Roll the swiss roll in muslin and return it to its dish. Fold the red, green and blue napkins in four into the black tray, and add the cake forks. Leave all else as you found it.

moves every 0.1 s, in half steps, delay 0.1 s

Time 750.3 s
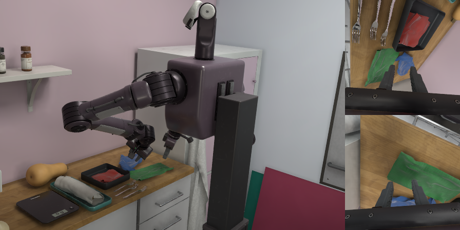C516 R499694709475594523472515405038e584644647 L461675655472573563419447526031e419601561

R499514508482532498500 L481486487512494479500
R498512511482530498500 L482484485514494478500
R497512510484530499500 L481484487513494476503
R499512508486528498500 L482486488511494478500e499480454
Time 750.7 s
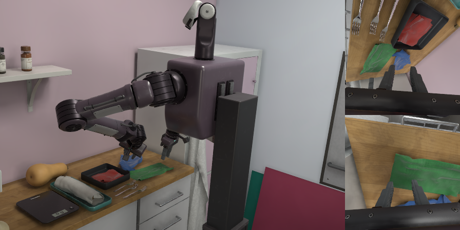C516 R498697711480597514450503413038e569647641 L456671652481570569410460517031e418597549

R500512510486526498503 L482486488511494478504e502480462
R500510507486524498500 L483486490512494479500
R499508506489520498500 L483488490511494480500
R499506506492516499500 L485486489511494480500
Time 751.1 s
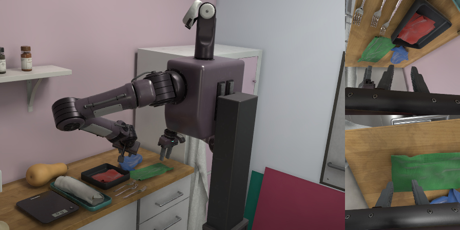C516 R497700713484598507434495425038e560647641 L452669650490567574404474510035e418593539

R502506503494512499500 L486486490509494481500
R501502502496508501500 L487488492509494481500
R503500500 L487490492509496484503
L488490494508496487500
